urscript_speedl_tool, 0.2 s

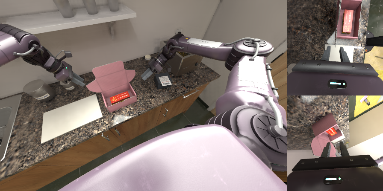R 3 437 463, -71 60 -37, 20 -33 -92, 30. L -363 410 391, 33 93 17, 45 1 -89, 30. Base. Camera 629, 0 81 58, 100 0 0

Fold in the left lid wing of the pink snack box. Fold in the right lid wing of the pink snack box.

speedl(in_tool([-0.032, -0.057, -0.009, 0.07, 0.38, -0.59]), a=5) # right
rq_move(185) # right
speedl(in_tool([0.000, 0.000, 0.000, 0.00, 0.00, 0.00]), a=5) # left
rq_move(186) # left
set_base([0.000, 0.000, 0.00])
